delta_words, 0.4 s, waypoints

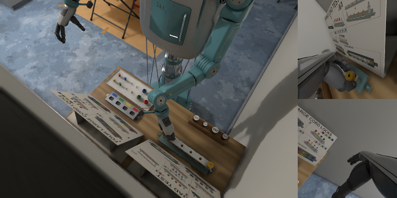R -385 633 700, 0 100 0, -74 0 -68, 96, tips 15 -12 123, 21 106 124, 4 106 125. L 70 885 273, 0 100 0, -54 0 84, 40, tips 15 -19 124, 24 -74 126, 7 -75 125. Base. Camera 974, -1 88 47, 100 1 0

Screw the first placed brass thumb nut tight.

R right 0 tipaway 0 L down 1 tipaway 0 close 8t500495500i500506500m500505500 B500500500
